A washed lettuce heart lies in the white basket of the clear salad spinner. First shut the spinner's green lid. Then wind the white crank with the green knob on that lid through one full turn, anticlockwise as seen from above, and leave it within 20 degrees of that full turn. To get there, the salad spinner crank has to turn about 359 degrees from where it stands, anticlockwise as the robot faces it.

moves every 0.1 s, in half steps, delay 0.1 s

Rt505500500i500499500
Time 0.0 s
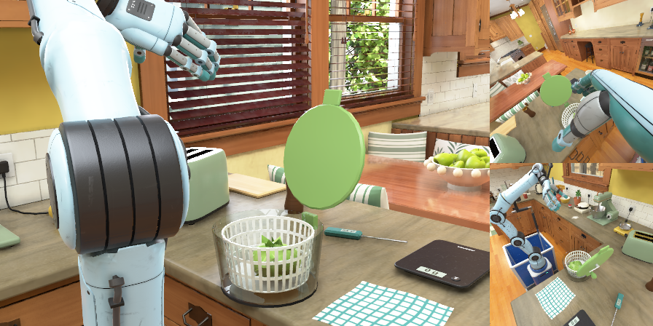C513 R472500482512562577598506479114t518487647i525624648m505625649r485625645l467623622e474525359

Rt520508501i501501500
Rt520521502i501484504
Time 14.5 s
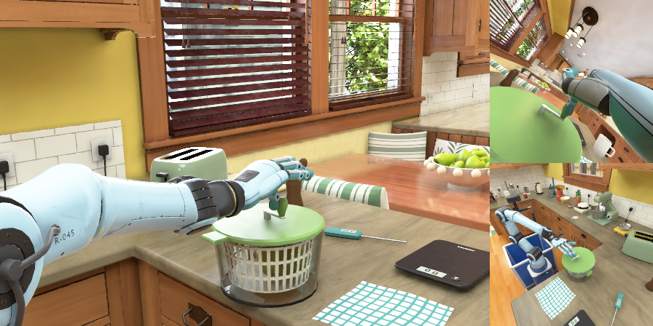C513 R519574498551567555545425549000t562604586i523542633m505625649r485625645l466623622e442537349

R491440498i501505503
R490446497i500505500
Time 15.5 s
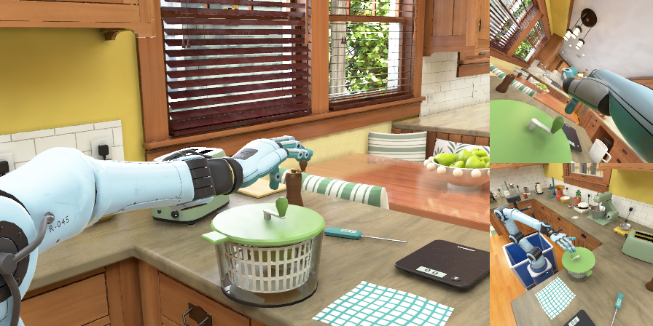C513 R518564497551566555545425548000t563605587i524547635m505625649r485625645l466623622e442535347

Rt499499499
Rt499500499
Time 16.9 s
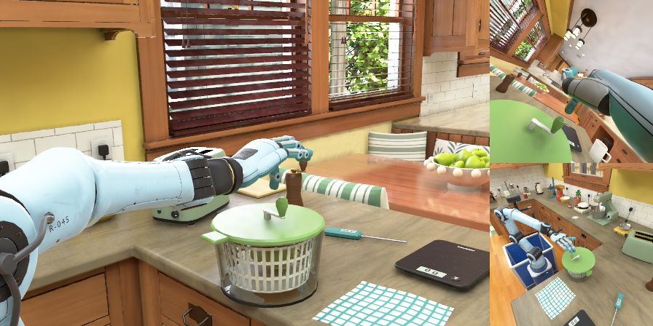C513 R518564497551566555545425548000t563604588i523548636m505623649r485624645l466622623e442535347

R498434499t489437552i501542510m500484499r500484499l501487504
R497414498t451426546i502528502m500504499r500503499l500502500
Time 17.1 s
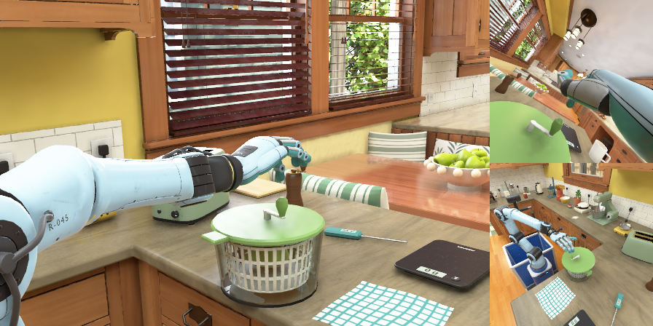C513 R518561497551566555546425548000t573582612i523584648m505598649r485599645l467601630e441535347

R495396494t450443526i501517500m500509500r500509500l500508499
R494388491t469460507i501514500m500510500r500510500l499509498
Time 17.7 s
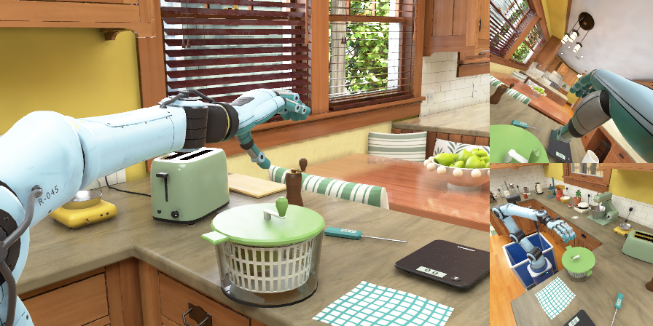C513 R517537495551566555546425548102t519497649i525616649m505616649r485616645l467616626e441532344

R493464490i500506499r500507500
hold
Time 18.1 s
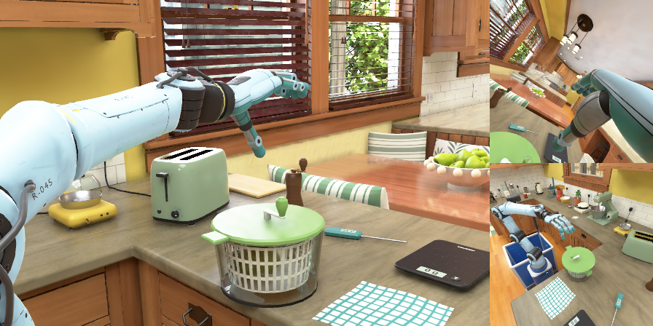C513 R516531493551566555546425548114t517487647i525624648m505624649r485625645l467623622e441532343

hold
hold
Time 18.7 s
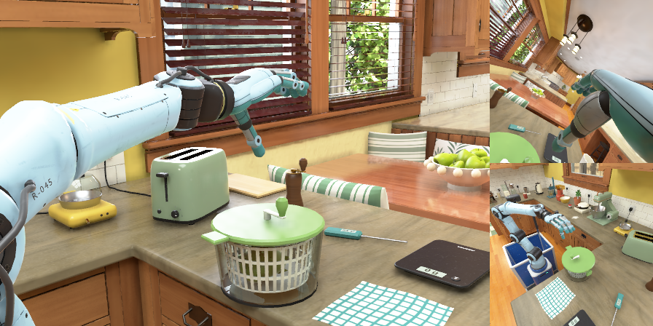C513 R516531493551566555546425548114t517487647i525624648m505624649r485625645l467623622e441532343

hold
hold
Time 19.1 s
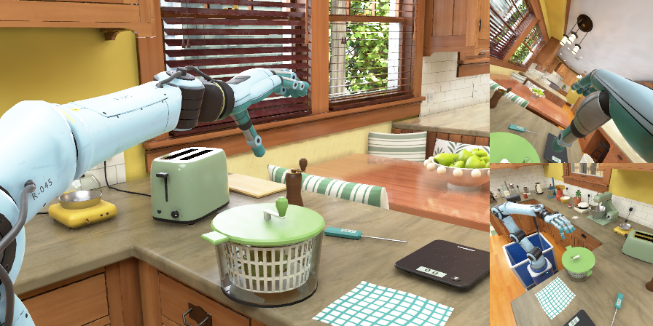C513 R516531493551566555546425548114t517487647i525624648m505624649r485625645l467623622e441532343

hold
hold
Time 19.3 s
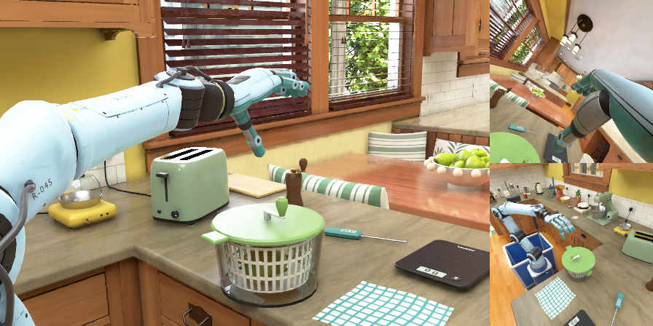C513 R516531493551566555546425548114t517487647i525624648m505624649r485625645l467623622e441532343

hold
hold
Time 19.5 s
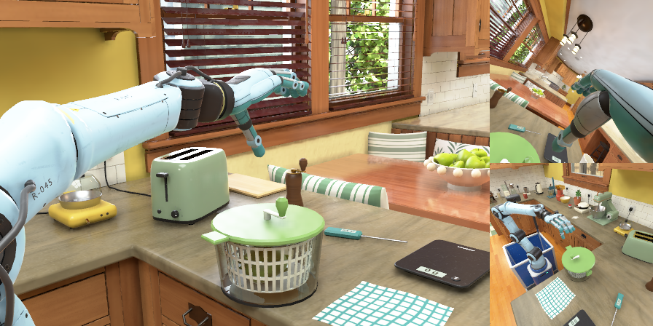C513 R516531493551566555546425548114t517487647i525624648m505624649r485625645l467623622e441532343

hold
hold
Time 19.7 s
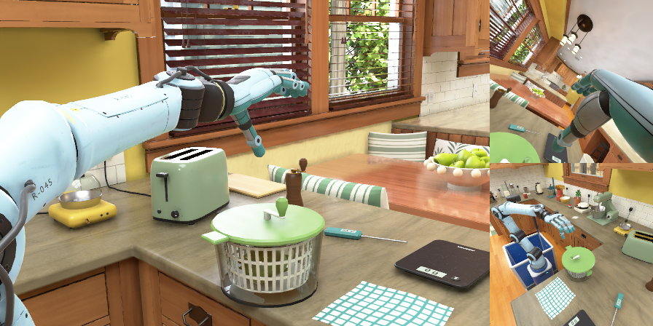C513 R516531493551566555546425548114t517487647i525624648m505624649r485625645l467623622e441532343

hold
hold
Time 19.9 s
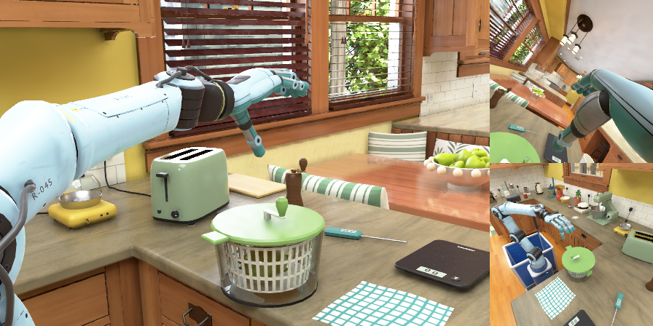C513 R516531493551566555546425548114t517487647i525624648m505624649r485625645l467623622e441532343

done
